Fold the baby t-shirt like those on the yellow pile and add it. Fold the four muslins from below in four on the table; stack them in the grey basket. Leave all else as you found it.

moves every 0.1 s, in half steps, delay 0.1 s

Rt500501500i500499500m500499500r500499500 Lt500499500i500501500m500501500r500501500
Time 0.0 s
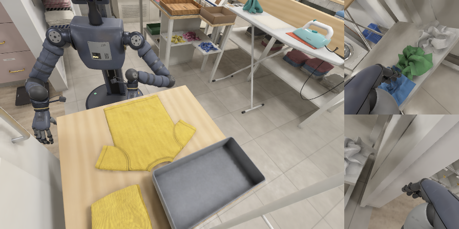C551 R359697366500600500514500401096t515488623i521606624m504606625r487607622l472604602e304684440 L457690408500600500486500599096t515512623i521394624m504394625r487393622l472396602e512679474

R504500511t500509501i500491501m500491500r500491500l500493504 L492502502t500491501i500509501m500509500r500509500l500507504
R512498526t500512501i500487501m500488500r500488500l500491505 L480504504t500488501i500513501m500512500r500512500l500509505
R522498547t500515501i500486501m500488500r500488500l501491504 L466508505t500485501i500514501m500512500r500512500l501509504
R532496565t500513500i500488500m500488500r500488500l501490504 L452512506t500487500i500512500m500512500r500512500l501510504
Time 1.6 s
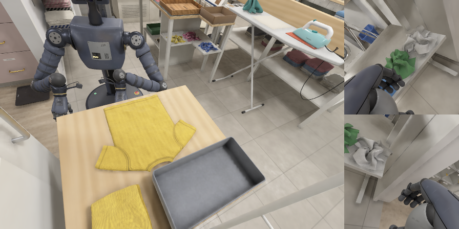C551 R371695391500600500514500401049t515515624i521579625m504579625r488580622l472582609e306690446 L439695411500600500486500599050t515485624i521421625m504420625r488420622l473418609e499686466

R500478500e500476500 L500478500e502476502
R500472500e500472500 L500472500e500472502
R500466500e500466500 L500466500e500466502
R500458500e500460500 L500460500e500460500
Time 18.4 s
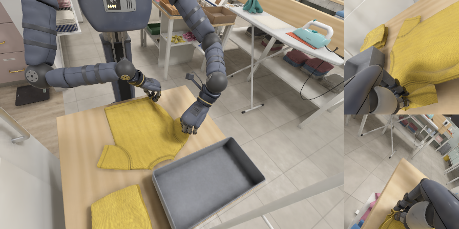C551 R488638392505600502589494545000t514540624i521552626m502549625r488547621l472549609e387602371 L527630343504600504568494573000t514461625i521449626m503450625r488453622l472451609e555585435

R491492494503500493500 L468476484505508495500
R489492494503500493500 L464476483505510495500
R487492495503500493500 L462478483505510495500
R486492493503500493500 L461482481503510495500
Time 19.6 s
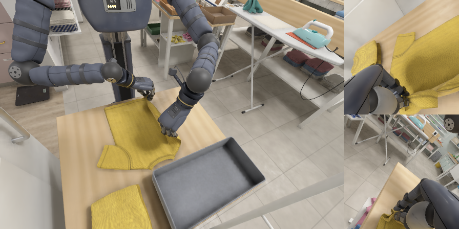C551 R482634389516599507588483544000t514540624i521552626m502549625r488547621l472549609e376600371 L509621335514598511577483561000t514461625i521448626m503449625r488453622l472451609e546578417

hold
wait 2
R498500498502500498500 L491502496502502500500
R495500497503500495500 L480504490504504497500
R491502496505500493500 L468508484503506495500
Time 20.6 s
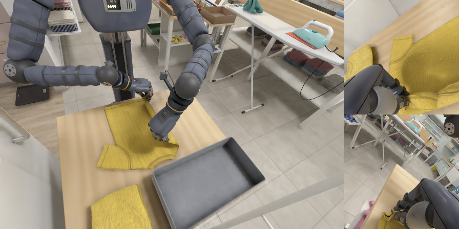C551 R480635388522597511587476543000t514540624i521552626m502549625r488547621l472549609e372599372 L502623331519597513579477556000t514460625i521448626m503449625r488453622l472451609e539577410

R489506494506500489500 L466522485503508493500
R489508496506500491500 L469524486505508493500
R491508496506500489500 L471528486504508491500
R491510496506500489500 L471534488504508489500
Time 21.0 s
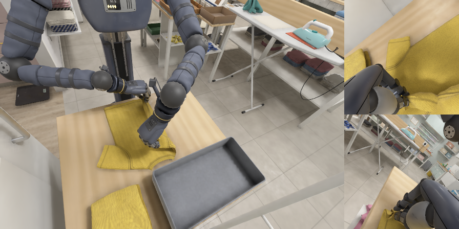C551 R479635387528595514585468542000t514540624i521552626m502549625r488547621l472549609e367598374 L495627328524596515581472551000t514460625i521448626m503449625r488453622l472451609e530575404

R491510494504500489500 L473536489504508491500e456486474
R491508496504500491500 L480530492505506493500e465482479
R495506497503500493500 L488520492503504495500e472486485
R498504500 Le486494493
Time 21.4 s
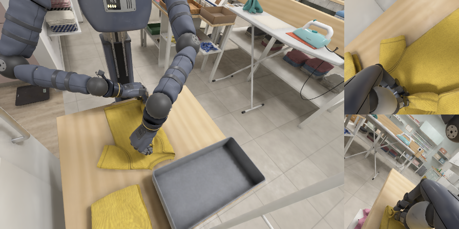C551 R477637386537591518582459541000t514541624i521552626m502549625r488547621l472549609e363598376 L490635325532593518582464545000t514460625i521449626m503449625r488453622l472451609e521572398

hold
hold
hold
hold
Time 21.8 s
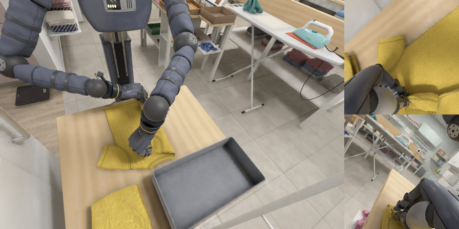C551 R476638386538591519581458541000t514541624i521552626m502549625r488547621l472549609e362598376 L489636324533593518582463544000t514460625i521449626m503449625r488453622l472451609e519572398

hold
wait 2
R498500498497500507500 L498502498497500505500
R495500497493500516500t506532483i498481491m503494496r499504501l499504501 L493502497492500512500t505466482i498518491m501506496r499495500l499495501e518506509
R493500497490500518500t503508495i499500498m502509500r499513501l498513501 L492502500491502516500t502493495i500498498m501491499r499486501l498487502
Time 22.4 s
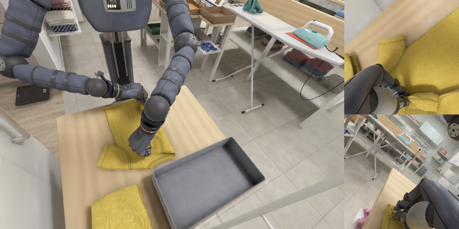C551 R476638386535592517582461541000t514541624i521552626m502549625r488547621l472549609e363598376 L488637324530594516583466545000t514460625i521448626m503449625r488453622l472451609e519572398

R495498497490500518500t501485500i500517499m501518500r499519501l499520501 L494502499493502516500t501517499i500481499m501479500r500478501l500476501
R494500499492500520500t501479501i500518500m501521501r500520500l501520499 L492502500493502516500t501524500i499480500m501482500r500478500l502477499e517510511
R493500497492500520500t501477501i500519499m501516500r501513499l502512499 L490502500493500516500t501525501i499479499m501484500r501487499l502485498e519510512
R493500497491500518500t500490500i500508499m500507500r501507499l502506499 L491502498491500516500t500511500i500491500m500493500r501492499
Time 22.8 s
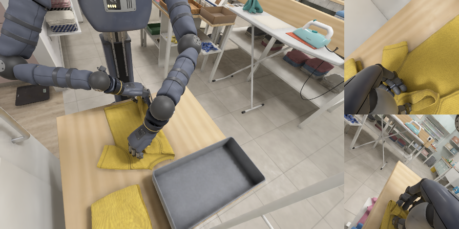C551 R474638385521597511587477544027t515526624i521568626m504569625r487568622l471571610e365596372 L486637324519598510586478545032t515476624i521430626m504430625r487429622l472426610e523574400

R495498497490500518500t500498500i500502500m500501500 L491502498491502516500t500502500i500497500
R495500497490500518500 L494502499493502516500r500498500l500499500
R495500497491500518500i500499500l500501500 L492502500493502516500i500501500
R493500497491500518500i500499500 L491502498491502516500
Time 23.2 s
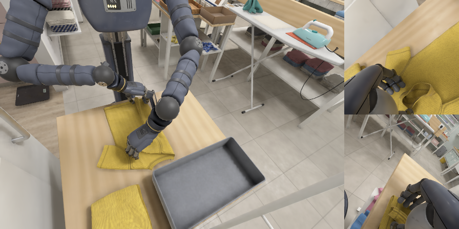C551 R472638384508600503589492545037t515521624i521573626m504573625r487573621l473574609e369596370 L484638323508600504589491545043t515482624i521424625m504425625r488424622l472422609e526577403

R493500497490500518500 L491502498491500516500
R494502499491500518500 L492502500493500516500
R495500497491500518500 L494502499493502514500
R496500499494500511500 L496502499
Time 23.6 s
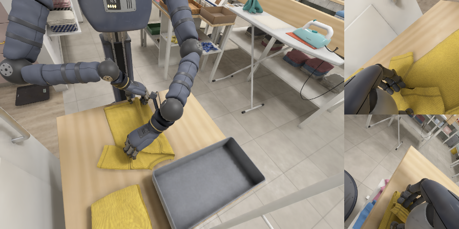C551 R470639383494600497589507545036t515521624i521572625m504572625r487573621l473575609e374596367 L481638323496600498589504545042t515482624i521425625m504425625r488424622l472422609e527581406

L498500500498500502500
L498500500
R500500500
R500500498
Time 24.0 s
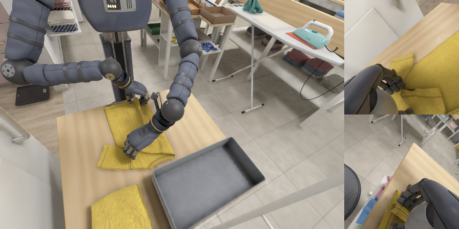C551 R470638383491599495589510544036t515521624i521572625m504572625r487573621l473575609e376596366 L481638322494600497589507544042t515482624i521425625m504425625r488424622l472422609e527582407

R493500495 L491500498
R484502493 L479500496
R480502492 L472500493
R478500490 L472500493
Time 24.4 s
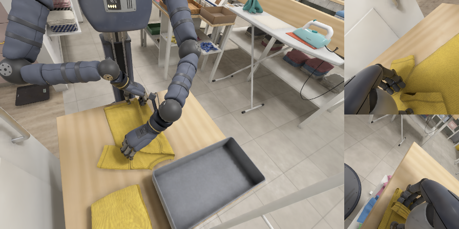C551 R468639382491599495589510544036t515521624i521572625m504572625r487573621l473575609e374595366 L478638322494600497589507544042t515482624i521425625m504425625r488424622l472422609e526582406

R480500490 L474502495
R482502491 L476502495e490490490
R482502491 L476502495e491486487
R482500491 L476498493e489488488
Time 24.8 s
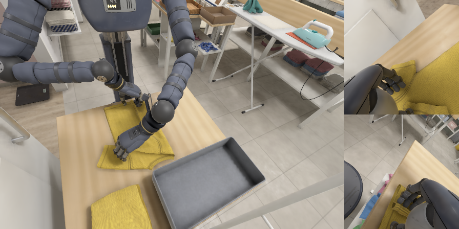C551 R464639380491599495589510544036t515521624i521572625m504572625r487573621l473575609e370593366 L473639320494600497589507544042t515482624i521425625m504425625r488424622l472422609e522581404

R487500495 L483500497e491494494
hold
R500500500
hold
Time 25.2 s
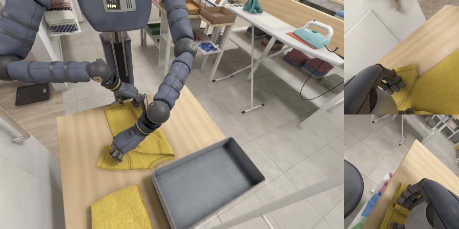C551 R461639379491599495589510544036t515521624i521572625m504572625r487573621l473575609e367592366 L470639320494600497589507544042t515482624i521425625m504425625r488424622l472422609e520579403

R498498498 L500498500
R486486493502502498500 L500486502
R473472487503506493500 L501472506e525490501
R459460480504510489500 L505460513e538486506
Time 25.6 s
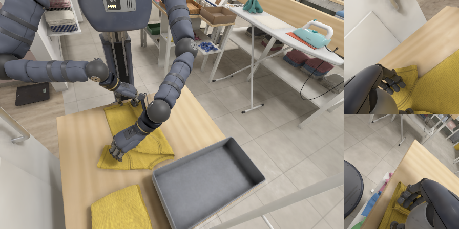C551 R460637378492600496590509543036t515521624i521572625m504572625r487573621l473575609e365591366 L470637320494600497589507544042t515482624i521425625m504425625r488424622l472422609e521579403

R448454474506512489500 L508454521
R445460471504518491500 L512460530500498500500
R448472468503522495500 L515472536502494498500
R455480462502524498500 L521480541504492497500
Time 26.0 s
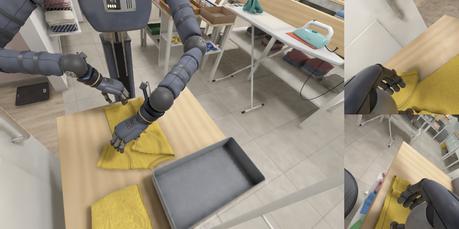C551 R449628372499600499594501533036t515521624i521572625m504572625r487573621l473575609e351582368 L472628325494600496589507545042t515482624i521425625m504425625r488424622l472422609e530577405

R459484457502526500500 L528484545504492497500
R464486452500528500500 L536486556502492498500
R467488448500528500500 L542488563502490498500
R472488443500526500500 L547490570504490497500
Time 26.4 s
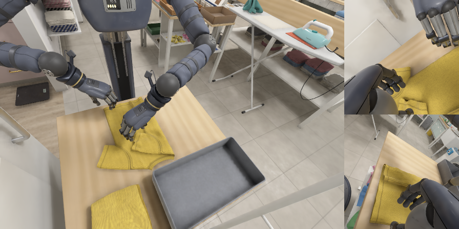C551 R441625362500600500599500514036t515521624i521572625m504572625r487573621l473575609e340572370 L479625336497600497586504551042t515482624i521425625m504425625r488424622l472422609e541578413

R475490440500526500500 L553490577504492497500
R478494435500526500500 L560492582504492497500e569492576
R482496434498526502500 L560496586504492497500e566488580
R489496445498520502500 L551498571502494498500e551488569
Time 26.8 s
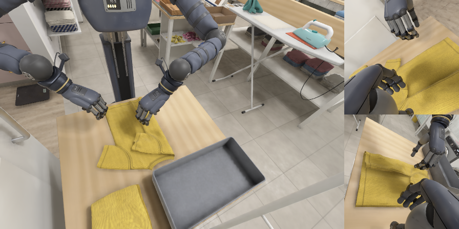C551 R436623349500600500600500494036t515521624i521572625m504572625r487573621l473575609e336566371 L490623353499600499582501557042t515482624i521425625m504425625r488424622l472422609e556577427

R494498462500514500500 L537498552502496500500
R496500480500508500500 L520500527502498500500
R498500492
R500500498
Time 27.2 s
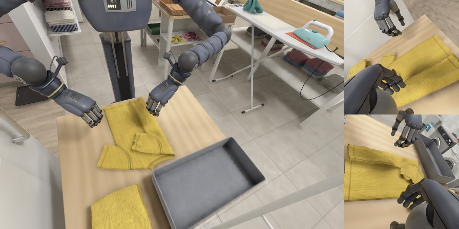C551 R434623342500600500599500485036t515521624i521572625m504572625r487573621l473575609e336566371 L497623362500600500580500559042t515482624i521425625m504425625r488424622l472422609e564575439

hold
hold
Re502518510
Re504540522
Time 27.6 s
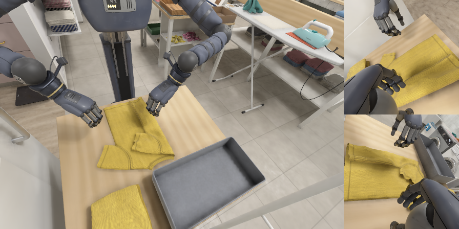C551 R434623342500600500599500485036t515521624i521572625m504572625r487573621l473575609e336566371 L497623362500600500581500559042t515482624i521425625m504425625r488424622l472422609e563575439

Re508550527
Re512556530
Re519560533
Re524564536
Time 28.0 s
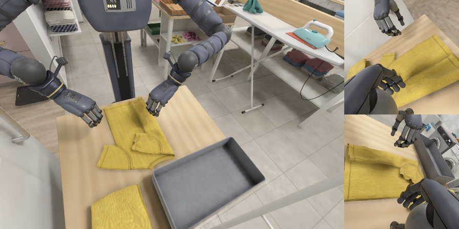C551 R434623342500600500599500485036t515521624i521572625m504572625r487573621l473575609e338575376 L497623362500600500581500559042t515482624i521425625m504425625r488424622l472422609e563575439

Re530568537
Re537570539
Re545568540
Re551566541
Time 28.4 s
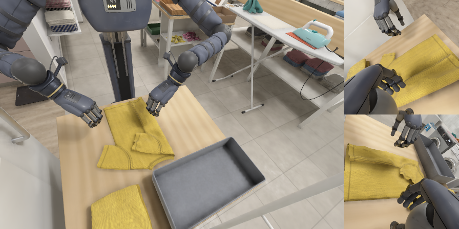C551 R434623342500600500599500485036t515521624i521572625m504572625r487573621l473575609e344590384 L497623362500600500581500559042t515482624i521425625m504425625r488424622l472422609e563576439

Re559564539
Re551548530
hold
hold
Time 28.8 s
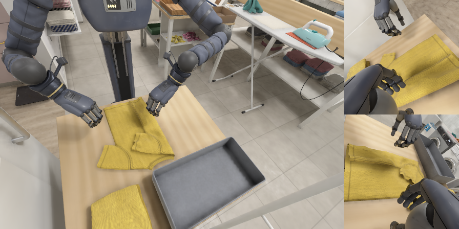C551 R434623342500600500599500485036t515521624i521572625m504572625r487573621l473575609e356602392 L497623362500600500581500559042t515482624i521425625m504425625r488424622l472422609e563575439

R501500496t500499500i500501500m500501500r500501500l500501500 L496500503m500501500r500501500
R510498482t500498500i500502500m500502500r500502500l500502500 L480500510500502500500t500495500i500505500m500505500r500505500l500505500
R521500461 L460500523500504500500r500505500
R533502440500498500500t500499500 L435502532500506500500i500505500m500504500r500504500l500505500
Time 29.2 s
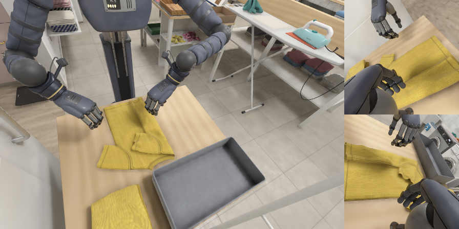C551 R436623339500600500599500485039t515520624i521574626m504574625r487574621l473576609e357603391 L494623363500600500581500558037t515479624i521427625m504428625r488427622l472425609e563576439

R538502427e554500444 L418504537500508500500t500497500i500502500m500501500
R538504425500496498500 L410506537500508500500t501488498i500506499m500503499
R535506432 L413506534500508500500t500498500i500502500m500501500
R530508439498498500500 L418506527500510500500t500492498i500505499m500503499
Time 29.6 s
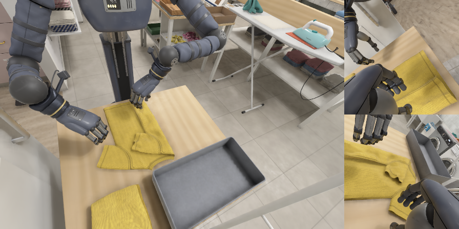C551 R443624324500600501599500488040t515519624i521574626m504574625r487575621l473577609e368602379 L477624371500600500584500554024t516471623i521433625m504431625r488430622l472428609e559580435

R528508447498498500500 L420510520500510500500t499505501i500497501m500499501
R524510456 L424512509500510500500
R519512463500498498500 L429514502500508502500
R513516473 L433516493500508502500i500499500
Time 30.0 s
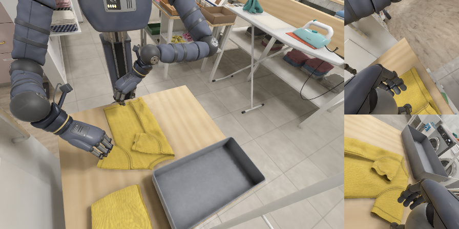C551 R449626313500600500599500489040t515519624i521574626m504574625r487575621l473577609e376600371 L460626374500600500588500548029t515474624i521431626m504431625r488430622l472428609e549585428

R509520482498498500500 L436520489500506500500
R503536487 L440534484
R502548489 L443546481
R501546494 L456544483
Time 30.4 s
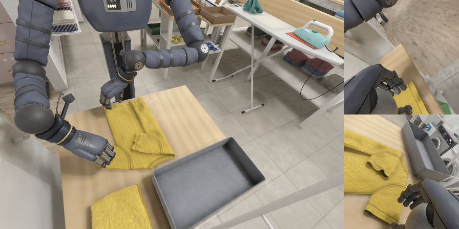C551 R451632309500600500600500490040t515519624i521574626m504574625r487575621l473577609e380600369 L447632371500600500589500545030t515475624i521431626m504431626r488430622l472428609e538590421

R500532498 L471532486
R500516500 L486518493
hold
hold
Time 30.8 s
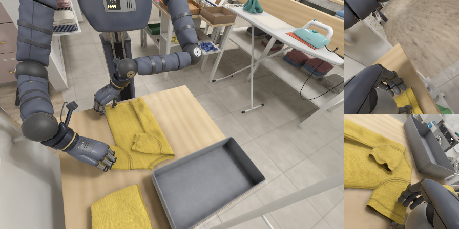C551 R451638309500600500600500490040t515519624i521574626m504574625r487575621l473577609e381601371 L441638369500600500589500545030t515475624i521431626m504431626r488430622l472428609e531593419

hold
R502504502 L500504500
R504508501 L500508500
R507510503 L500510500
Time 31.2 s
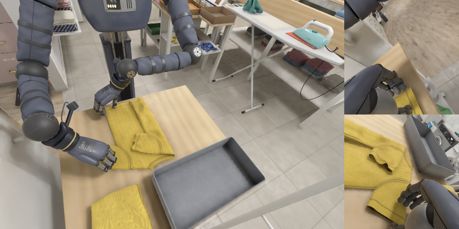C551 R451638309500600500600500490040t515519624i521574626m504574625r487575621l473577609e381601371 L441638369500600500589500545030t515475624i521431626m504431626r488430622l472428609e531593420

R507510503 L500510500
R505510503 L500510500
R505510503 L502510500
hold
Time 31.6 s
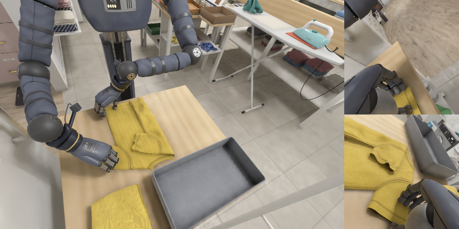C551 R452640309500600500600500490040t515519624i521574626m504574625r487575621l473577609e382602371 L441641369500600500589500545030t515475624i521431626m504431626r488430622l472428609e531594420

hold
L502506500
hold
Rt500505500i500496500m500496500r500496500l500497500 Lt500496500i500505500m500505500r500505500l500504500
R502502500i500495500r500495500l500496500 L502506502t500495500i500506500l500505500
R506502499t500505500i500495500m500496500l500496500 L504506501i500506500m500505500r500506500l500505500
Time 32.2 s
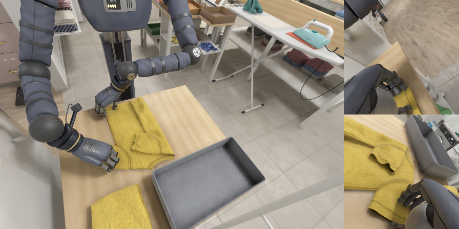C551 R453641310500600499600500490035t515522624i521572625m504572625r487572621l473575609e382602371 L441641369500600500589500545027t515475624i521433626m504433625r488432622l472430609e531594420

R506502499t500504500i500495500m500496500r500496500l500495500 L507506503t500495500i500506500m500505500r500506500l501506500
R506502499t500504500i500495500m500496500r500496500l500495500 Lt501495500i500506500m500505500r500506500l501506500
R506502499t500504500i500495500m500496500r500496500l500495500 L504506501t500495500i500506500m500505500r500506500l500506500
R506502499t500504500i500495500m500496500r500496500l500495500 L507506503t500495500i500506500m500505500r500506500l500506500
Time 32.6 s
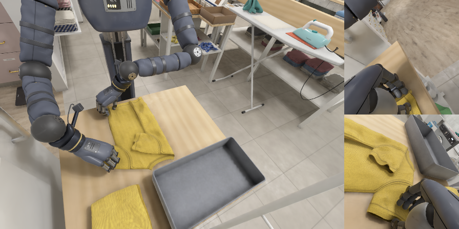C551 R454641309500600500600500490025t515527624i521566625m504567625r487567621l472569609e383602371 L442641369500600500589500545015t515470625i521441626m504440625r488440622l473438609e531594421

R506502499t500504500i500495500m500496501r500496500l500495500 L507506503t500494500i500507500m500505500r500506500l500506500
R505502497t500504500i500494500m500496501r500496500l500494500 L507506503t500494500i500507500m500506500r500506500l500506500
R505502497t500504500i500494500m500495500r500496500l500494500 Lt501494500i500507499m500506500r500506499l500506500
R506504499t500505500i500494500m500495500r500496500l500494500 L504506501t501493499i500506498m500506499r500506499l500506500
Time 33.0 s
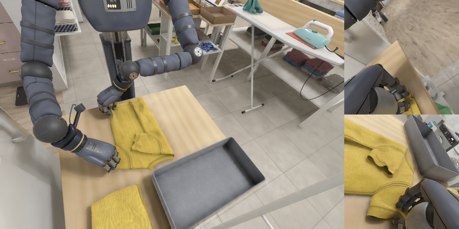C551 R456641309500600500600500490014t515532624i521560626m504561626r487562621l472562609e384602371 L443641370500600500589500545003t514465625i521448626m504446626r488447622l472445610e532594421

R506504499t500505500i500494500m500495500r500495500l500494500 L504506501t501496499m500506499r500505500l500505500
R504502497t500505500i500494500m500495500r500495500l500494500 Lt501489497i499506498m500503499
Rt500505500i500494499m500495500r500495500l500494500 Lt503474490i498514494m501506497
R500504498t500506500i500493499m500495500r500495500l501494500 Lt505461480i497522489m501510494
